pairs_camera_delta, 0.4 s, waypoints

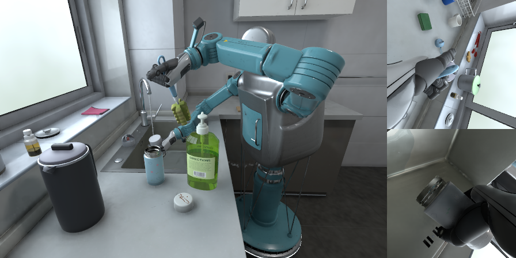R -225 89 1066, -96 10 28, -17 59 -79, 26, tips 19 26 122, 21 73 125, 5 60 127. L -144 -162 529, -99 -10 -3, 8 -96 28, 0, tips 65 -96 79, 23 -45 61, 5 -44 56. Base. Camera 695, -1 -92 -39

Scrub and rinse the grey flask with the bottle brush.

R: position x=+4 y=+5 z=+9 rotation rx=+11.9 ry=-2.5 rz=+0.2 grip=-15 thumb thumb_x=+1 thumb_y=+39 thumb_z=-14 index index_x=+0 index_y=-9 index_z=-1 middle middle_x=+0 middle_y=-22 middle_z=-9 | L: position x=+0 y=+0 z=+1 rotation rx=+0.1 ry=+0.5 rz=+0.7 thumb thumb_x=-1 thumb_y=+0 thumb_z=+0 index index_x=+1 index_y=-2 index_z=-5 middle middle_x=+1 middle_y=-3 middle_z=-4 | base forward=+0 left=+1 turn_left=+0.0
